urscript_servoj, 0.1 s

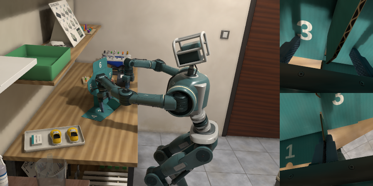R joints 91 37 -79 95 91 -101 66, 479 -156 880, 1 0 -100, -11 -99 -1, 3. L joints 85 6 -80 48 88 -105 36, 548 65 817, -22 2 -97, -12 -99 0, 105. Torso joints 244. Base. Camera -78 1632 1630, 23 -90 -38, -96 -28 7
servoj([1.5818, 0.6385, -1.3755, 1.6658, 1.5942, -1.7635, 1.1435]) # right
rq_move(248) # right
servoj([1.4921, 0.1087, -1.3921, 0.8439, 1.5360, -1.8322, 0.6272]) # left
rq_move(12) # left
set_torso([0.244])
set_base([0.000, 0.000, 0.0000])

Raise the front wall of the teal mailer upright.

servoj([1.5625, 0.5378, -1.3908, 1.4057, 1.6568, -1.8245, 1.0127]) # right
rq_move(246) # right
servoj([1.4694, 0.1011, -1.4030, 0.8213, 1.5371, -1.8316, 0.6046]) # left
set_torso([0.243])
set_base([0.000, 0.000, 0.0003])
